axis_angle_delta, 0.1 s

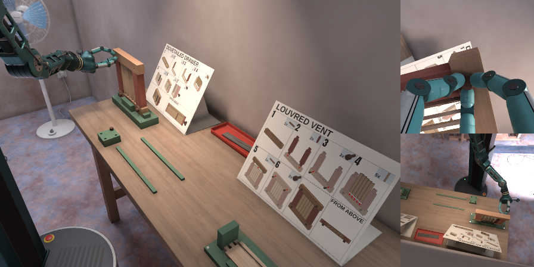R 293 556 253, 86 51 0, 36 -61 70, 10, tips 0 -13 152, 12 7 152, -12 7 152. Base. Camera 573 -859 737, 7 83 -55, 100 -9 -1

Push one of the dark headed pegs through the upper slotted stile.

position: 0.1 0.0 0.0; gripper: 1.5; thumb: 0.0 -0.3 -0.1; index: 0.3 0.2 0.0; middle: -0.3 0.2 -0.1
base: 0.0 0.0 0.0
